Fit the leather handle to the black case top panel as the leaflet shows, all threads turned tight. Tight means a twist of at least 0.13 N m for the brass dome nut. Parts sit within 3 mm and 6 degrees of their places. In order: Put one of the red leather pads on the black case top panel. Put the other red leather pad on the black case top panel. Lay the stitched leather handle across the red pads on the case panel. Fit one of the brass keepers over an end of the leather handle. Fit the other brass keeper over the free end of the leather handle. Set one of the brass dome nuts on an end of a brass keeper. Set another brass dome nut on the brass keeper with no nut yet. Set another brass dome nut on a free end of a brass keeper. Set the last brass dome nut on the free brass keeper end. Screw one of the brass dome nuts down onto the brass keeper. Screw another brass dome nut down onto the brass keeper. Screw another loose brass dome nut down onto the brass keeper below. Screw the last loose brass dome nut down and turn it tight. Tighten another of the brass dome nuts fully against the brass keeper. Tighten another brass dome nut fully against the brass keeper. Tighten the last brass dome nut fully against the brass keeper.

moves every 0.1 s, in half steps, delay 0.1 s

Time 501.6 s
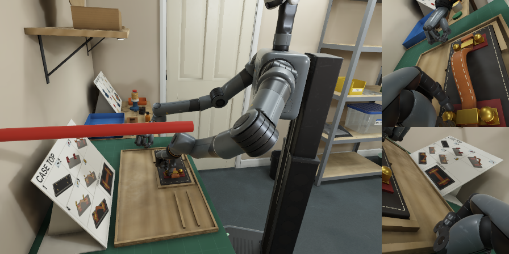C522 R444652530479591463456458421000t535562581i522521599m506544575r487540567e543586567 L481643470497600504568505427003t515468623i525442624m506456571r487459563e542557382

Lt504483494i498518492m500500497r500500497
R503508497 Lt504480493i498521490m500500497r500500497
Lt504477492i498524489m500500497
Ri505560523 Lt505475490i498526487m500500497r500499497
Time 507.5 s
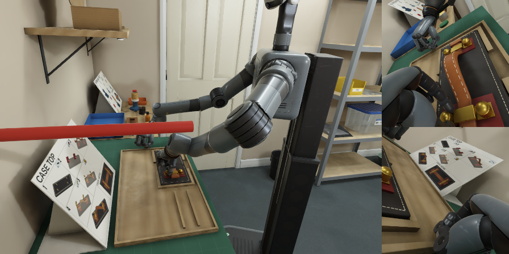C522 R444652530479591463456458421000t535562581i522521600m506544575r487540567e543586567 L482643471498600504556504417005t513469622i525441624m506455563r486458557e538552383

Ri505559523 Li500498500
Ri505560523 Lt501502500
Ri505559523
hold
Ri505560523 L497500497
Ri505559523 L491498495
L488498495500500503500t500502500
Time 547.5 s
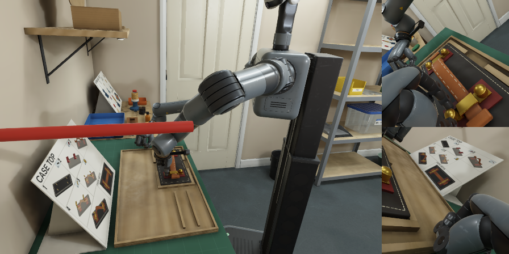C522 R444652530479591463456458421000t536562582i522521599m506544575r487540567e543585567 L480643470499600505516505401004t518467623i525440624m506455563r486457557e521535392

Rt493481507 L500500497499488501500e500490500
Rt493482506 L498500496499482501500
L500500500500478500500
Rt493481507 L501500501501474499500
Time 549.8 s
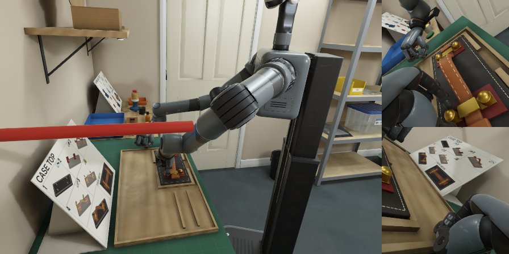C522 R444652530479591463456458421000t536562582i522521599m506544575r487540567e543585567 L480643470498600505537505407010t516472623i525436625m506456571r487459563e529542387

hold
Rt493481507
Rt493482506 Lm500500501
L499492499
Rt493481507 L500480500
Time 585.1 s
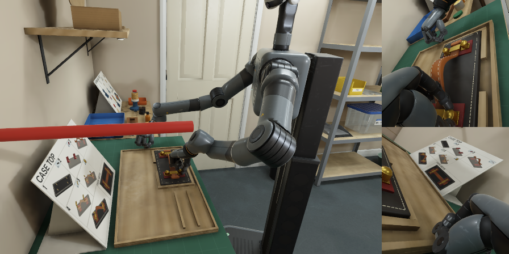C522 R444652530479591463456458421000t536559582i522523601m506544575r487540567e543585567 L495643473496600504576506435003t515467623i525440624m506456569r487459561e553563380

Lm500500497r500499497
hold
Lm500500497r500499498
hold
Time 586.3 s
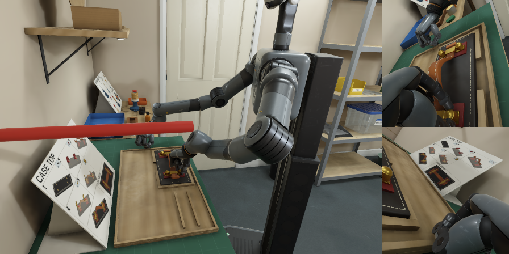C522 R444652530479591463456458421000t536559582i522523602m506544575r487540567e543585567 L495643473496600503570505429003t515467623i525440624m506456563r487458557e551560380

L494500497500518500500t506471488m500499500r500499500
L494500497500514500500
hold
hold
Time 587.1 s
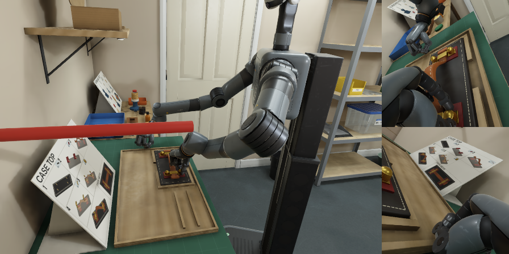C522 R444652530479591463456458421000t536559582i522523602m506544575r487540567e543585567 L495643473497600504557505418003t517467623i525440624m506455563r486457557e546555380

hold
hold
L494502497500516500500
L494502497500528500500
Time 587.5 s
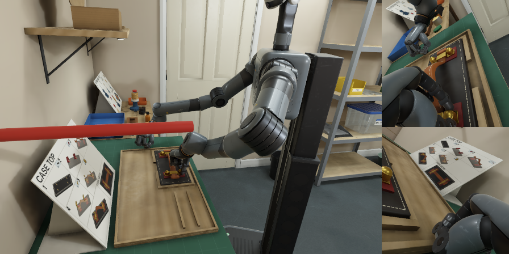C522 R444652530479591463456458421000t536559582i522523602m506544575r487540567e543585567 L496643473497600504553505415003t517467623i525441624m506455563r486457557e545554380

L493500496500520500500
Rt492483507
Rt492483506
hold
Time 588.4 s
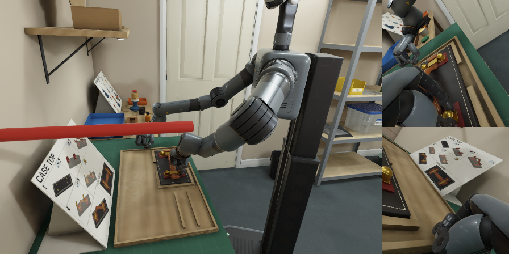C522 R444652530479591463456458421000t536559582i522523602m506544575r487540567e543585567 L495643474498600505539506408003t518467623i525441624m506455563r486457557e538548382

hold
L494502497499506501500
L493500496499510501500t502471487
L493500496500508500500
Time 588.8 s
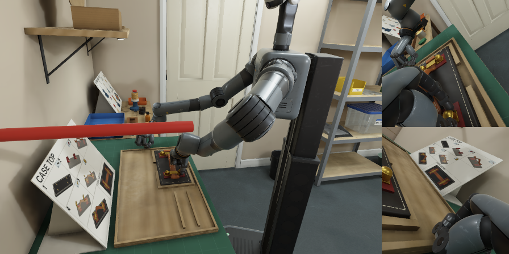C522 R444652530479591463456458421000t536559582i522523602m506544575r487540567e543585567 L495643474498600505536505407003t519467623i525441624m506455563r486457557e537546382

hold
hold
L494500497500490500500
L494500497500478500500
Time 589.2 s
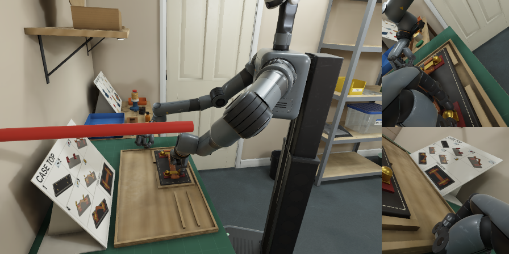C522 R444652530479591463456458421000t536559582i522523602m506544575r487540567e543585567 L495643474498600505535505406003t518467623i525440624m506455563r486457557e538547382

L494500497499472501500
L494502497499474501500
L491500497500484500500
hold
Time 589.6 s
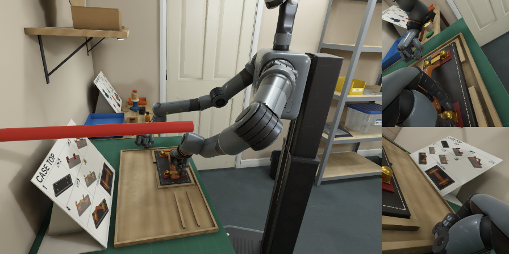C522 R444652530479591463456458421000t536559582i522523602m506544575r487540567e543585567 L496643473498600504551505414002t515466623i525441624m506455563r486457557e544553380

hold
Lt503478492i498521491
Lt501492498i499507498
Lt500501500i500499500
Lt500501500i500499500
Lt500501500i500498500
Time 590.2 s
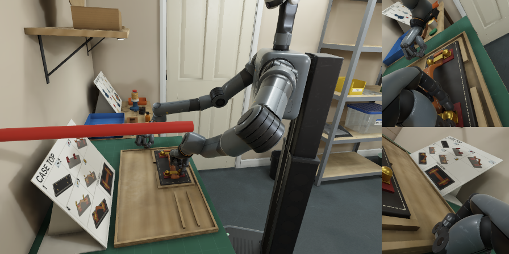C522 R444652530479591463456458421000t536559582i522523602m506544575r487540567e543585567 L495643473498600504552505415006t516469623i525439625m506455563r486457557e544553380

Lt500501499
Lt500501499i500498499
hold
hold
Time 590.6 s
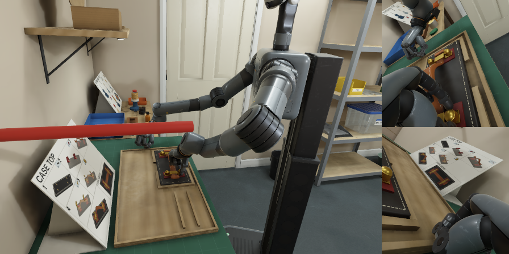C522 R444652530479591463456458421000t536559582i522523602m506544575r487540567e543585567 L495643473497600504552505415008t515470623i525437624m506455563r486457557e544553381

Lt501501501i500499501m500501512r500503510
Lt502497500i500503500m500501511
Lt501501501i500499501m500500509
Li500499500
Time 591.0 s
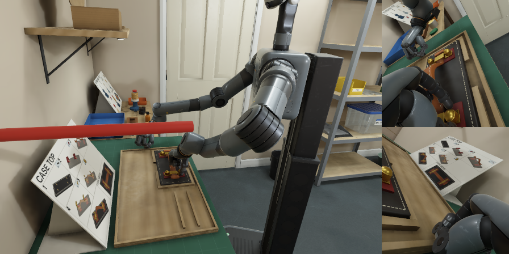C522 R444652530479591463456458421000t536559582i522523602m506544575r487540567e543585567 L495643473497600504552505415007t517470623i525437625m506456573r487460565e544553380

Lm500500501
hold
hold
L500500500500486500500
L501500501500474500500
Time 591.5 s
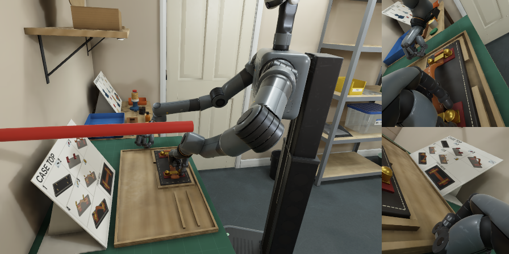C522 R444652530479591463456458421000t536559582i522523602m506544575r487540567e543585567 L495643473497600504556505417010t516472624i525435625m506456575r487460567e545554380

L501502501500468500500
L499502499499470501500
L499502499501482501500
hold
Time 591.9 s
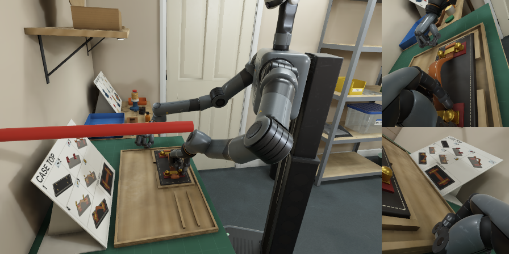C522 R444652530479591463456458421000t536559582i522523602m506544575r487540567e543585567 L495643473496600504571505430010t516472624i525435625m506456575r487460567e551561380

hold
hold
Lt500494500i499504500
hold
Lt500494500i499504500
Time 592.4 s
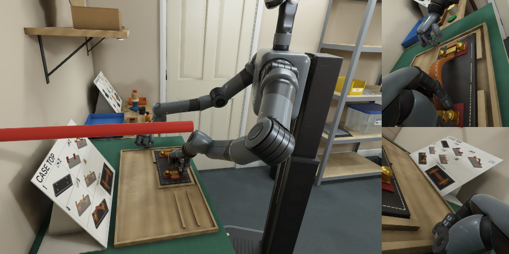C522 R444652530479591463456458421000t536559582i522523602m506544575r487540567e543585567 L495643473496600504571505430006t516469624i525438625m506456575r487460567e552561380

Lt501498499i500501500
Lt502487496i499511496m500500498r500499499
Lt503476491i498522491m500500497r500500497
Lt504469487i498528486m500500497
Lm500500497r500500497
Lt506470487i498527486m500500497r500500497
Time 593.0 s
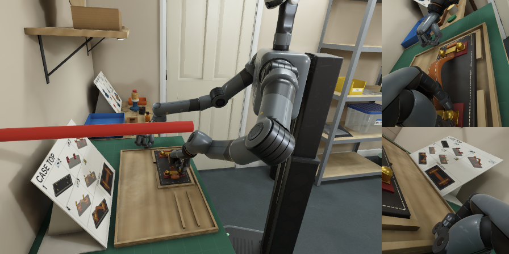C522 R444652530479591463456458421000t536559582i522523602m506544575r487540567e543585567 L495643473496600504571505430002t515467623i525440624m506456572r487460563e552561380

Lm500500497r500500497
Lm500500497r500500497
hold
Lm500500497r500499497
hold
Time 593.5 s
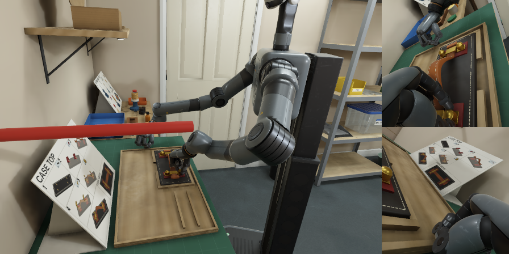C522 R444652530479591463456458421000t536559582i522523602m506544575r487540567e543585567 L495643473496600504571505430002t515467623i525440624m506456568r487460560e552561380

Lm500500497
Lr500499499
hold
hold
L496500499499514499500
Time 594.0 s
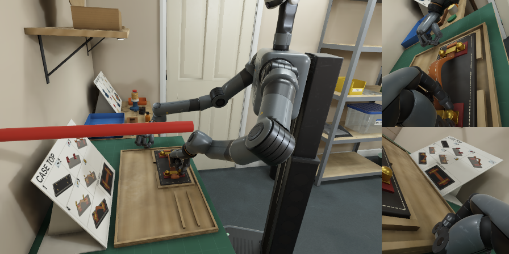C522 R444652530479591463456458421000t536559582i522523602m506544575r487540567e543585567 L495643473496600504571505430002t515467623i525440624m506456564r487458557e552561380

L496500499499526499500
L496500499500520500500
hold
hold
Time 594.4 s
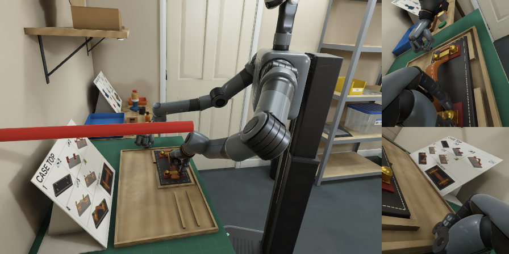C522 R444652530479591463456458421000t536559582i522523602m506544575r487540567e543585567 L495643473497600504562505422003t516467623i525440624m506456564r487458557e548558380

L496500499500516500500
L496500499500528500500
L491500497500520500500
hold
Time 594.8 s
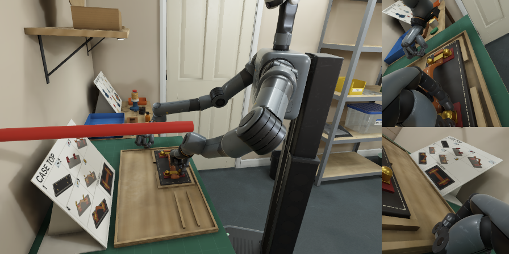C522 R444652530479591463456458421000t536559582i522523602m506544575r487540567e543585567 L496643473498600504551505414002t516467623i525441624m506456564r487458557e544553380

hold
L491500497500516500500
L491500497500528500500
L491500497499520501500
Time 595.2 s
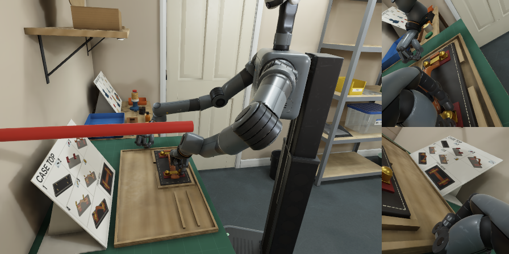C522 R444652530479591463456458421000t536559582i522523602m506544575r487540567e543585567 L496643474498600505542505409002t517467623i525441624m506456564r487458557e540549381

hold
hold
hold
L491500497500508500500
L491500497500514500500
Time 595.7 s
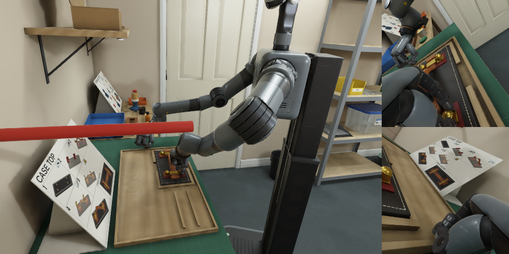C522 R444652530479591463456458421000t536559582i522523602m506544575r487540567e543585567 L496643474498600504539505408002t517467623i525441624m506456564r487458557e538548382

hold
hold
hold
L494500497500490500500
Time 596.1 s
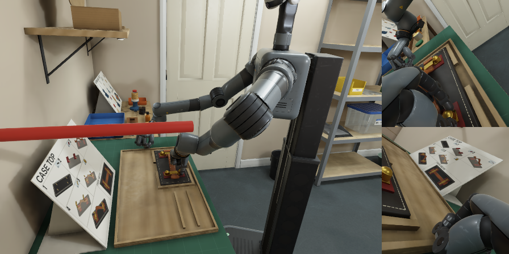C522 R444652530479591463456458421000t536559582i522523602m506544575r487540567e543585567 L496643474498600505534505406002t518467623i525441624m506456564r487458557e537546383

L494500497500478500500
L494500497501472501500
L494500497500474503500
L491500497499484501500
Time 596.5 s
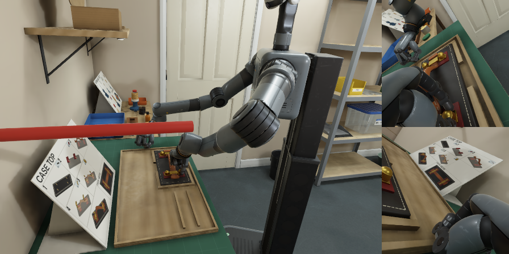C522 R444652530479591463456458421000t536559582i522523602m506544575r487540567e543585567 L496643473498600505549505413002t516466623i525441624m506456564r487458557e544553380

L491500497
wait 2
Lt503484495i499514495
Lt500501500i500501500
Li500499500
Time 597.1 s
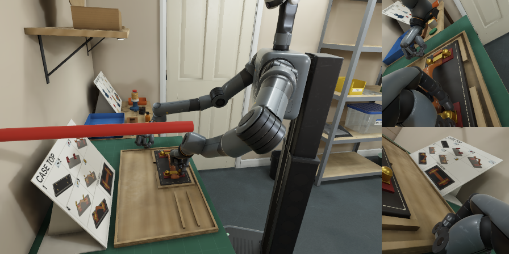C522 R444652530479591463456458421000t536559582i522523602m506544575r487540567e543585567 L496643473497600504553505415003t516467623i525440624m506456564r487458557e545554380

Lt500501500i500499500
Lt500501499i500498499
hold
Lt500501499i500499499
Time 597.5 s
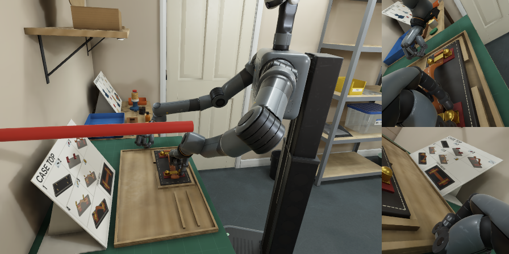C522 R444652530479591463456458421000t536559582i522523602m506544575r487540567e543585567 L495643473497600504552505415007t516470623i525437624m506456564r487458557e544554380

Li500499500
Lt501502501i500498501m500500511r500502510
Lt501497500i500500501m500500510r500502509
Lt502490498i500508498m500500505r500500505
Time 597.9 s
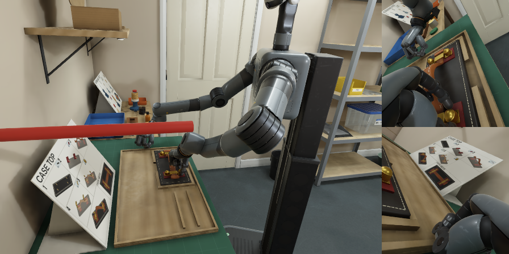C522 R444652530479591463456458421000t536559582i522523602m506544575r487540567e543585567 L495643473497600504553505415009t516471623i525435625m506457572r487460564e544554380

Lt501498500i500501500m500500502r500500502
Lt500503501i500498501m500500502
Lt500504501i500497501m500500502
Lt500504501
L499500499t500501500
hold
R500500497 Li500501500
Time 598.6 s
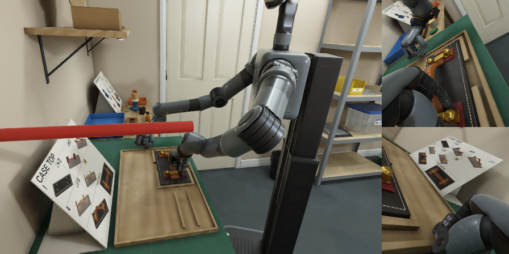C522 R444652530479591463456458421000t536559582i522523602m506544575r487540567e543585567 L495643473497600504553505415011t517472624i525435625m506456575r487460566e545554380

R501498496
R503488494
R506470497
R509454503i504551519
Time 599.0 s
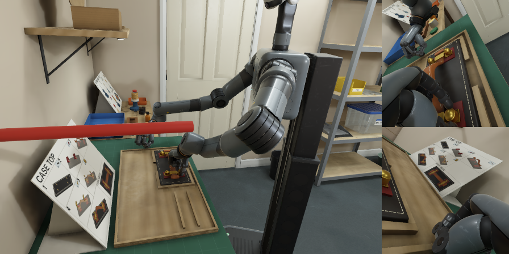C522 R444649529480591463456458421000t536559582i522524604m506544575r487540567e546588569 L495643473497600504553505415010t517472624i525436625m506456575r487460566e545554380

R514446508i502531515
R519442515i502526513 L500500503
R523438516i502525514
R529434519i502525515 L500500500
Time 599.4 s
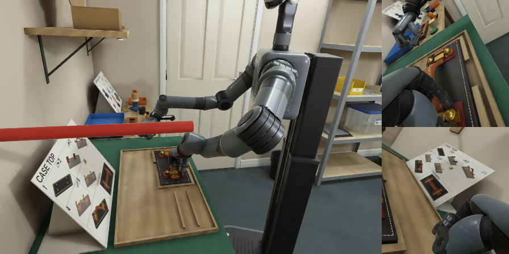C522 R448636532479591463456458421000t536559582i522523601m506544575r487540567e553592575 L495643473497600504553505415010t517472624i525436625m506456575r487460566e545554380

R535430521t492483506
R545426525
R554424531
R562442536
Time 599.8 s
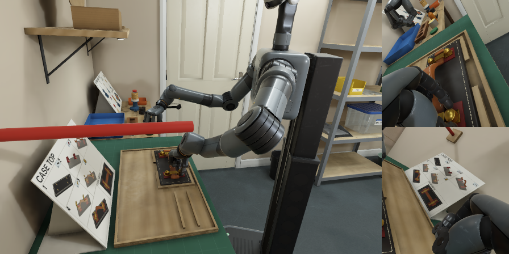C522 R458619538479591463456458421000t536559582i522523601m506544575r487540567e564594583 L495643473497600504553505415010t517472624i525436625m506456575r487460566e544554380

R571470541
R569492540
R554500533
R533502523
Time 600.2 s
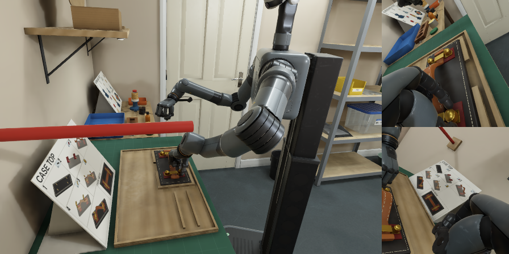C522 R472615546479591463456458421000t536559582i522523601m506544575r487540567e577596589 L495643473497600504553505415010t517472624i525436625m506456575r487460566e544554380

R514502508
hold
hold
hold
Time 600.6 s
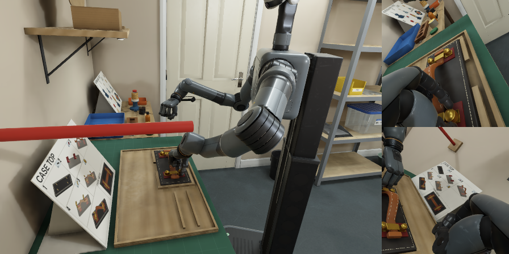C522 R474616547479591463456457421000t536559582i522523601m506544575r487540567e579596589 L495643473497600504553505415010t517472624i525436625m506456575r487460566e544554380

L500486500t500505500i501495500
L500472500501498499500t500510500i501490500
L500466500504488493500
L497464500507476487500
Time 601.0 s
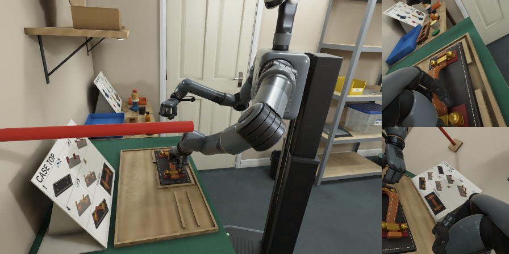C522 R474616547480591463456457421000t536559582i522523601m506544575r487540567e579596589 L495638473499600505556505417022t517480624i526427625m506456575r487460566e545551379

L494466500511464480500
L493468505515456473500
L490470507519450471500
L489472509523446472500
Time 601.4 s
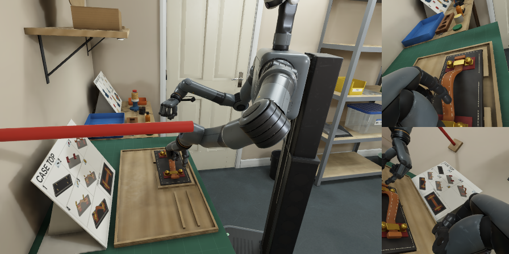C522 R474616547480591463456457421000t536559582i522523601m506544575r487540567e579596589 L494630474514597519580500439025t517482624i526426625m506456575r487460566e547549378

L488478513527444476500
L485482519530444479500
L484488523532444480500
L484496526533446485500
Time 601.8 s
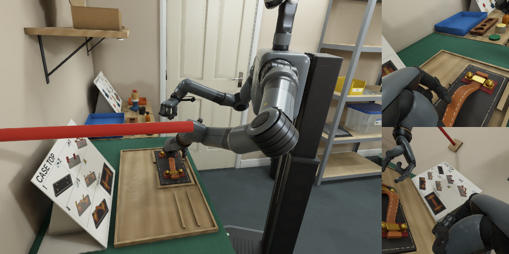C522 R474616547480590463456457421000t536559582i522523601m506544575r487540567e579596589 L490626479517587547597493477025t517482624i526426625m506456575r487460566e554558378

L485502527535446489500
L487502526535446492500
L487504526535448494500e587606556
L490508526531452499500e589600572
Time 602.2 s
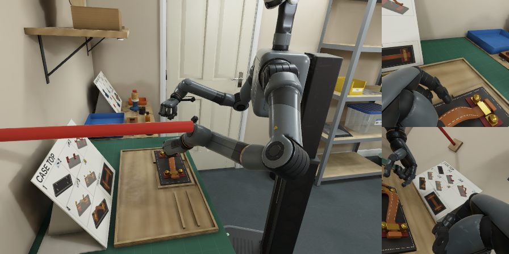C522 R474616547480591463456457421000t536559582i522523601m506544575r487540567e579596589 L486626485499570572598487514025t517482624i526426625m506456575r487460566e570579386

L490512526526460502500e581586578
L491514524521468503500e565566577
L494518519511482502500e540540554
L496522510504494501500
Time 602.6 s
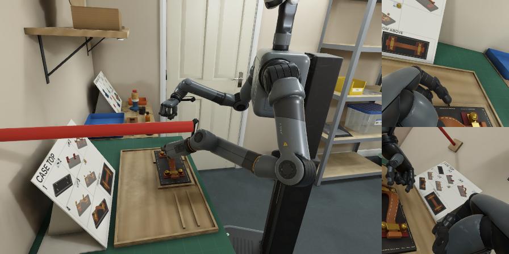C522 R474616547480590463456457421000t536559582i522523601m506544575r487540567e579596589 L484629490480558579592484535025t517482624i526426625m506456575r487460566e583593401

L499514504
hold
hold
hold
L500500500
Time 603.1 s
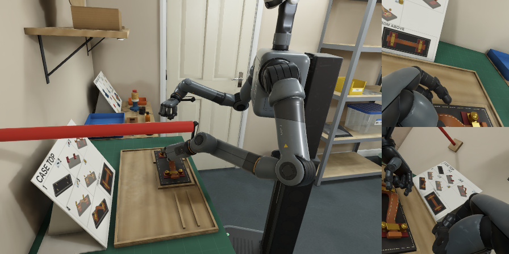C522 R474616547480590463456457421000t536559582i522523601m506544575r487540567e579596589 L484630490480558579592484535025t517482624i526426625m506456575r487460566e584594402

L500502500
L500510497
L501518496
L501520496500498500500
L501520496
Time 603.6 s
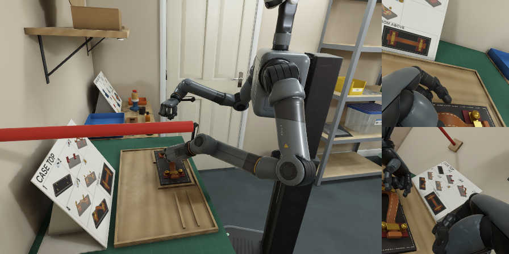C522 R474616547480591463456457421000t536559582i522523601m506544575r487540567e579596589 L484633490480558579592484535025t517482624i526426625m506456575r487460566e585595404

L501516499
L500510500
L500506500
hold
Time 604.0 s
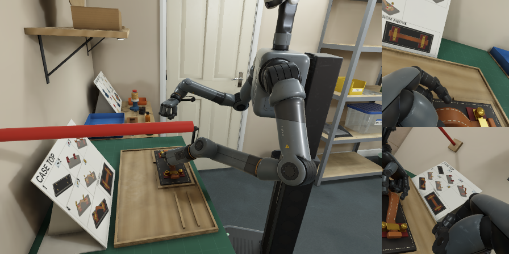C522 R474616547480591463456457421000t536559582i522523601m506544575r487540567e579596589 L484636489479558579592484536025t517482624i526426625m506456575r487460566e586595405

hold
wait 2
L500498500
hold
L501498501
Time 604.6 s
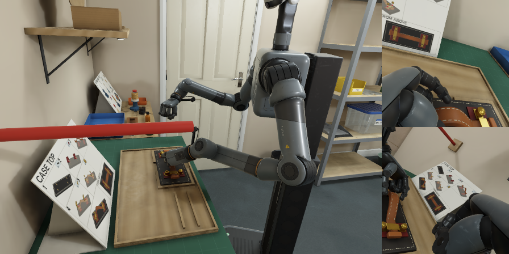C522 R474616547480591463456457421000t536559582i522523601m506544575r487540567e579596589 L484636489479558579592484536025t517482624i526426625m506456575r487460566e586595405

hold
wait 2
L501500499t500494500i499506500
L501500496
Li500506500
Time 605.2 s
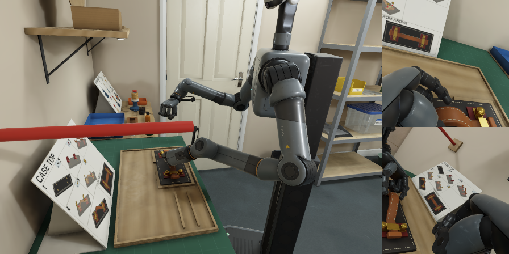C522 R474616547480591463456457421000t536559582i522523601m506544575r487540567e579596589 L484636489479558579592484536018t517478624i526430625m506456575r487460566e586595405

L501500499t500495500i499506500
Lt500496500i500506500
Lt500496500i499506500
Lt500500499i500503499
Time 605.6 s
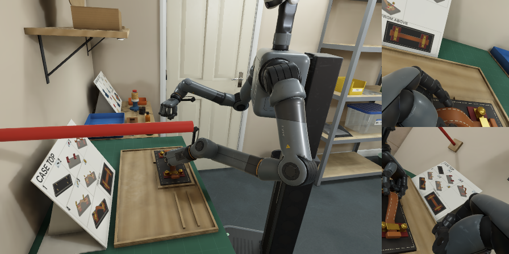C522 R474616547480591463456457421000t536559582i522523601m506544575r487540567e579596589 L484636489479558579592484536012t517474624i525435626m506456575r487460566e587595404

Lt500495499i499507498m500500499
Lt501489497i499511496m500500497r500500497
Lt502486497i499513496
Lm500500497r500500497
